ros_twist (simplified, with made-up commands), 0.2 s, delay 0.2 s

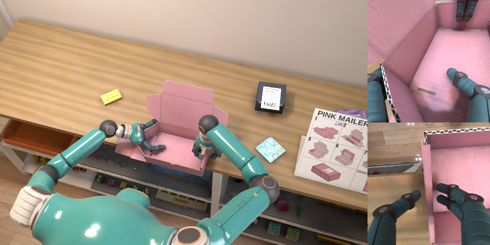R 496 -160 47, 0 2 -100, 2 100 2, 27, tips 0 -22 146, 12 21 147, -12 22 146. L 539 44 23, 35 -80 -48, -94 -29 -18, 75, tips 0 41 145, 12 -51 146, -12 -50 146. Base. Camera -222 -340 1459, 50 19 -84, 29 -96 -4

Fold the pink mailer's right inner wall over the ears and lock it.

right_twist: {linear: {x: -0.002, y: -0.016, z: 0.122}, angular: {x: -0.30, y: 0.03, z: -0.21}}
right_gripper: {position: 0.026}
right_thumb: {thumb_x: 0.000, thumb_y: 0.000, thumb_z: 0.000}
right_index: {index_x: 0.000, index_y: 0.000, index_z: 0.000}
right_middle: {middle_x: 0.000, middle_y: -0.005, middle_z: 0.000}
left_twist: {linear: {x: 0.000, y: 0.000, z: 0.000}, angular: {x: 0.00, y: 0.00, z: 0.00}}
left_gripper: {position: 0.081}
left_thumb: {thumb_x: 0.000, thumb_y: 0.000, thumb_z: 0.000}
left_index: {index_x: 0.000, index_y: 0.000, index_z: 0.000}
left_middle: {middle_x: 0.000, middle_y: 0.000, middle_z: 0.000}
cmd_vel: {linear: {x: 0.000, y: 0.000}, angular: {z: 0.00}}
